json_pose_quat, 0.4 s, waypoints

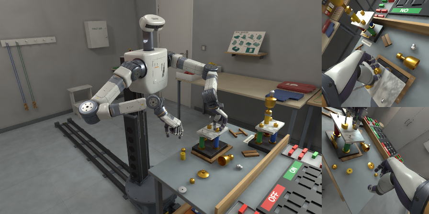R 401 -299 202, 0 0 -100, 96 26 0, 32, tips 15 14 125, 15 79 126, 7 44 74, -10 40 66, -21 39 59. L 562 -50 170, -14 -16 -98, -63 -75 21, 20, tips 16 -28 124, 24 -62 125, 6 -63 125, -10 -40 65, -21 -39 59. Base. Camera 870 -1145 775, -50 78 -38, 85 53 -3
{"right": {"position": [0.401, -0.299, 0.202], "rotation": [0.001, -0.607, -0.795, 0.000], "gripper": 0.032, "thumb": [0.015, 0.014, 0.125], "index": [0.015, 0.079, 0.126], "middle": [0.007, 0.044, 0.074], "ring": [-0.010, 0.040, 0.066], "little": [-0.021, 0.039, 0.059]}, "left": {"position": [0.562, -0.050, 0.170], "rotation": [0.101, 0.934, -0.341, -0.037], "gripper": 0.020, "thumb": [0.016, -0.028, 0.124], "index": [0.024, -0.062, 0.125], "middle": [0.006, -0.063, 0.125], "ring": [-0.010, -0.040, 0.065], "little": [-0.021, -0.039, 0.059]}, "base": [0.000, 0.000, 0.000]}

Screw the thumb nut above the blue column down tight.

{"right": {"thumb": [0.015, 0.015, 0.125], "index": [0.015, 0.080, 0.126], "ring": [-0.010, 0.040, 0.065]}, "left": {"position": [0.562, -0.051, 0.170], "rotation": [0.075, 0.698, -0.708, -0.076], "gripper": 0.004, "thumb": [0.016, -0.042, 0.120], "index": [0.023, -0.055, 0.123], "middle": [0.006, -0.056, 0.123], "ring": [-0.010, -0.040, 0.061], "little": [-0.020, -0.039, 0.055]}}
